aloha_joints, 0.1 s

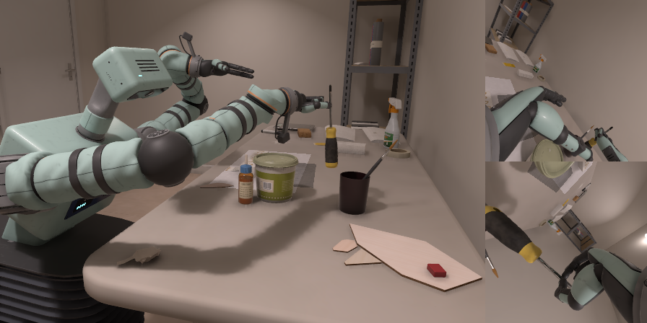R joints 131 29 -67 75 39 -31 -18, 726 196 1017, 97 25 2, -25 97 2, 0, tips 15 30 90, 16 44 92, 5 38 54. L joints 45 106 57 139 -146 123 -66, 464 282 1087, 88 -45 -14, -44 -89 12, 81, tips 13 10 103, 18 -89 104, 3 -89 105. Torso joints 10. Camera 775 -768 1113, -26 93 -25, 96 28 1
[0.793, 1.857, 0.987, 2.420, -2.553, 2.141, -1.149, 1.00, 0.013, 0.010, 0.103, 0.018, -0.089, 0.104, 0.003, -0.089, 0.105, 2.286, 0.515, -1.172, 1.303, 0.687, -0.537, -0.310, 0.00, 0.015, 0.030, 0.090, 0.016, 0.044, 0.092, 0.005, 0.038, 0.054, 0.010]

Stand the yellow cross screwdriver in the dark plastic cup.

[0.794, 1.856, 0.987, 2.420, -2.552, 2.140, -1.149, 1.00, 0.013, 0.010, 0.103, 0.018, -0.089, 0.104, 0.003, -0.089, 0.105, 2.345, 0.418, -1.235, 1.077, 0.744, -0.440, -0.384, 0.00, 0.015, 0.033, 0.089, 0.017, 0.041, 0.089, 0.005, 0.038, 0.054, 0.010]
